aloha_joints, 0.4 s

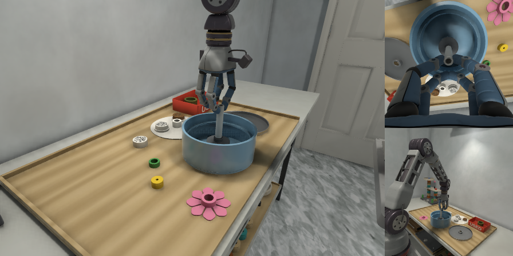R joints -16 23 112 0 46 -65, 777 137 152, -1 0 -100, 17 99 0, 10, tips 18 -13 146, 18 13 146, -18 5 143, -18 -5 143. Torso joints 361. Base. Camera 509 640 362, 50 -75 -44, -83 -56 1
[-0.278, 0.398, 1.946, 0.005, 0.802, -1.127, 0.08, 0.018, -0.013, 0.146, 0.018, 0.013, 0.146, -0.018, 0.005, 0.143, -0.018, -0.005, 0.143, 0.361, 0.000, 0.000, 0.000]

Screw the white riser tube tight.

[-0.261, 0.369, 1.993, -0.001, 0.782, -0.144, 0.00, 0.018, 0.010, 0.133, 0.018, -0.022, 0.126, -0.018, -0.020, 0.127, -0.018, 0.020, 0.127, 0.361, 0.000, 0.000, 0.000]
